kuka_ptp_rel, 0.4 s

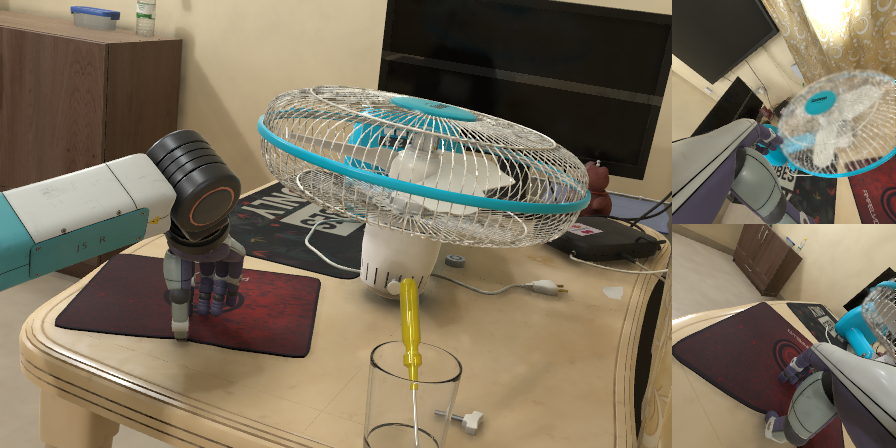R joints 25 48 -15 101 79 -74 -47, 497 -262 15, 2 3 -100, 43 90 4, 46, tips 15 19 121, 21 75 123, 4 85 123, -12 81 120, -28 82 106. L joints 120 12 -88 81 -104 87 -110, 604 -63 382, 0 0 -100, -100 0 0, 93, tips 15 10 122, 21 -103 119, 4 -105 123, -13 -106 119, -28 -102 98. Torso joints 289. Camera 267 -1095 402, 41 86 -29, 91 -40 12

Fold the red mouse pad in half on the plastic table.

R: PTP_REL {A1 0.01, A2 -0.18, A3 0.00, A4 -0.16, A5 0.06, A6 0.14, A7 -0.19}
R: GRIP(18.2)
R: SET_thumb({thumb_x 0.2, thumb_y 4.5, thumb_z -1.3})
R: SET_index({index_x 0.0, index_y -6.1, index_z -1.1})
R: SET_middle({middle_x 0.0, middle_y -5.3, middle_z -0.2})
R: SET_ring({ring_x 0.0, ring_y -6.6, ring_z 0.0})
R: SET_little({little_x 0.2, little_y -4.8, little_z 0.9})
